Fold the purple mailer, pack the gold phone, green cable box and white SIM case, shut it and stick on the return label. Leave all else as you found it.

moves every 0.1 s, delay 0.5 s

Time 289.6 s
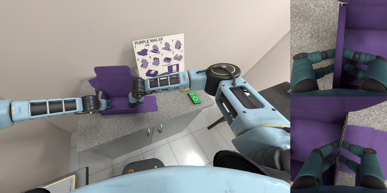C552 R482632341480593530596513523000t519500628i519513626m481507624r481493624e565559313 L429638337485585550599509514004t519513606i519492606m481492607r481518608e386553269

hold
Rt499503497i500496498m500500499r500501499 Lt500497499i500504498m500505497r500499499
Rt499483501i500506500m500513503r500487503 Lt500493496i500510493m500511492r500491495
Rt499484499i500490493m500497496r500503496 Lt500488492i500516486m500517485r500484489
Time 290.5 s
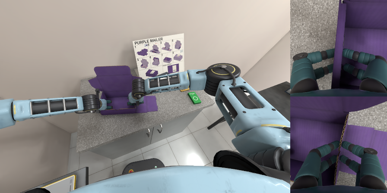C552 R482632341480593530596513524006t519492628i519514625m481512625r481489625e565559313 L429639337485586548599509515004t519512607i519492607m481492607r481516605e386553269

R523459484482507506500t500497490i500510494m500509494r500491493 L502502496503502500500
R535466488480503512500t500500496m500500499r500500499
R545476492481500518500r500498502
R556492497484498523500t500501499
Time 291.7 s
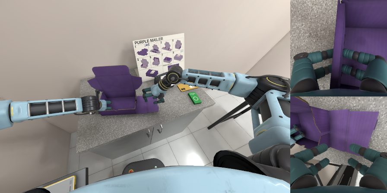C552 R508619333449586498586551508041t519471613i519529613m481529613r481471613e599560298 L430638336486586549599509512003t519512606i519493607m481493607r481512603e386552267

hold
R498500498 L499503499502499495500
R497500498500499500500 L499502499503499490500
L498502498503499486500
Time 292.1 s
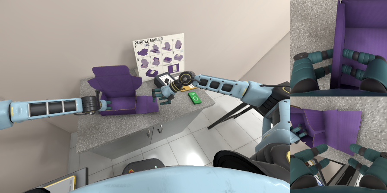C552 R516621334439579496579561506041t519471613i519529613m481529613r481471613e608562289 L430638336486586549599509512003t519512606i519493607m481493607r481512603e386553267

L498502498503500483500
L498502498503500481500
L498502499504500481500
L498502499504499483500
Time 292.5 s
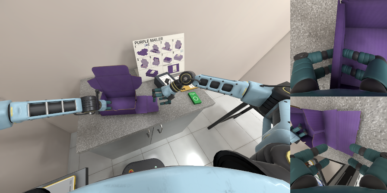C552 R516621334439579495579562506041t519471613i519529613m481529613r481471613e608562289 L430639336488586549599507512003t519512606i519493607m481493607r481512603e386553267

L498502499503499485500
hold
R499500499 L499502499502499494500
R490498498500500501500
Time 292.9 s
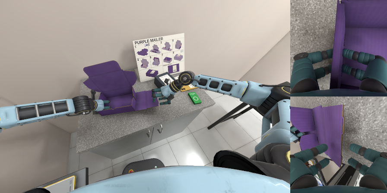C552 R516621334439579494578562506041t519471613i519529613m481529613r481471613e608563289 L430639335503586550599489512003t519512606i519493607m481493607r481512603e382553261

R479497497500500502500e490498511
R470495497500500503500e486500514
R466494497 L500502500502500500500
R463491496500500502500 L501502500501500505500
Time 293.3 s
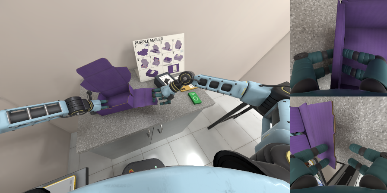C552 R516621334439579494578562507041t519471613i519529613m481529613r481471613e608563290 L430639336515584552596476512003t519512606i519493607m481493607r481512603e379554256

R459486495 L502502500500500512500
R457480495 L503502500500500517500e511499520
R456477495 L503502500500500520500
R453478495 L505502500500500522500
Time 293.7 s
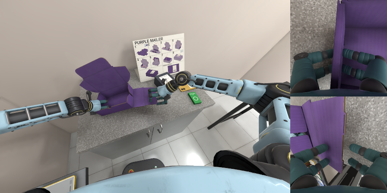C552 R511621334437578494577563507041t519471613i519529613m481529613r481471613e605562292 L429639335516584552596474513003t519512606i519493607m481493607r481512603e379554255

R450482495 L504502500501500521500
R453487496500500499500 L502502499501499516500
R456492495501500497500 Li500517483
R459500495501500495500i500499499
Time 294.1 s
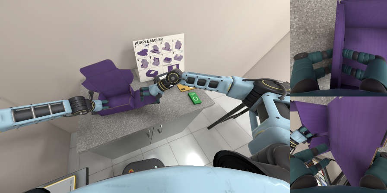C552 R497616333436577494576564507041t519471613i519529613m481529613r481471613e599563298 L429639335505586550598487513002t519512606i519493607m481493607r481512603e380554258

R462508495501500493500
R465516496501500492500
R465523494501500492500
R469522495501499495500
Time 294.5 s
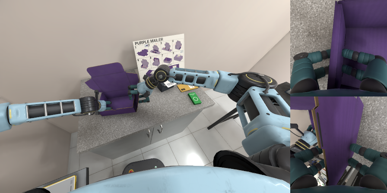C552 R482611331437577494577564506042t519471613i519529613m481529613r481471613e589562304 L430640335489586550599506512003t519511606i519492608m481493607r481512603e385554265

R497501501500500500500 L498501501500500500500
R499498501500500502500i500497498r500501499 Li500520481m500519482r500496497
Ri500496497m500497498 Lt500492493
Rr500501499 L502502500i500519482m500518483r500495497
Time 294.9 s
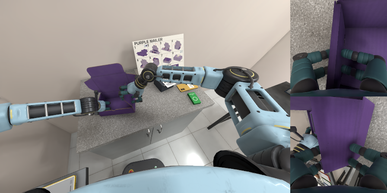C552 R473613332445583496583555506042t519471613i519529613m481529613r481471613e576560310 L427640336486585550599509513003t519510606i519491608m481492608r481511602e384554266

Ri500497498m500498498r500501499
hold
hold
hold
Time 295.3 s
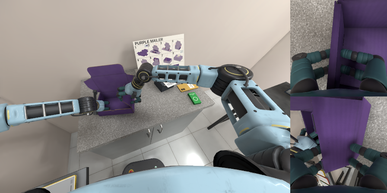C552 R472614332449586497586551505043t519471613i519530614m481530614r481471613e573559311 L427640336487586550599508512003t519509606i519490608m481491608r481510602e384554265

hold
hold
Rm500499500
R500500499
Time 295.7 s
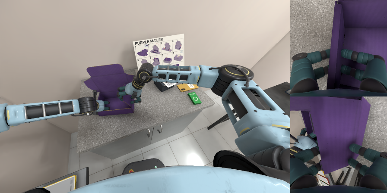C552 R472614332449586497586551505041t519471613i519529613m481528613r481472613e573559311 L426639336486585550599508513003t519510606i519491608m481491608r481510602e384554265

R505498498500500504500
R511496498500500507500
R518494499500500510500
R528492500499500512500m500500501
R541492501499500515500i500499500r500499501 Lt500489492i500517484m500516485r500493496
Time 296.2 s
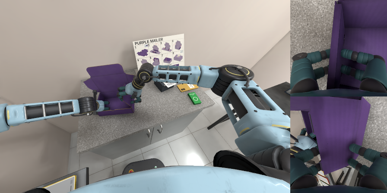C552 R472614332448586497585552505041t519471613i519528613m481528612r481472613e573559311 L426639336486585550599508513003t519510606i519491608m481491608r481510602e384554265

R552493503499500516500i500500501m500501500
R562496504499500517500i500501501
R566498504499500516500
R566499504499500515500
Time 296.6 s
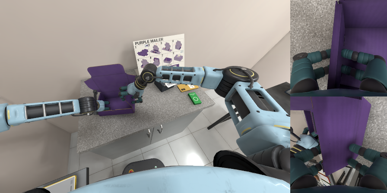C552 R475613331444583497582556505040t519471613i519528612m481528612r481472612e579560309 L427639336486586550599508513003t519510606i519491608m481492608r481511602e385554265

R556499503499499513500i500501500
R538500502
hold
R507500500
